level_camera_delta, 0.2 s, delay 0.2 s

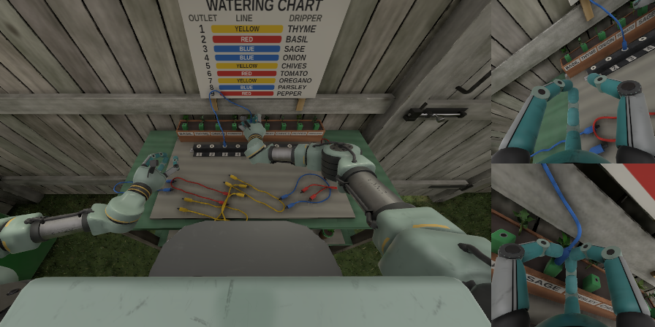R 40 501 641, -1 13 99, 100 -7 2, 7, tips 0 -25 131, 5 -1 132, -5 -1 132. L -295 475 382, 10 23 97, 99 0 -10, 17, tips 0 34 146, 8 -5 147, -6 -3 146. Base. Head 0 53. Camera 636, 0 80 60, 100 0 0

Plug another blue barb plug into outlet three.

R502497500501500499499t500504507i491498501m509498501 L500500499500500500499t500501499i499500499m501500500 B500500500 E500500
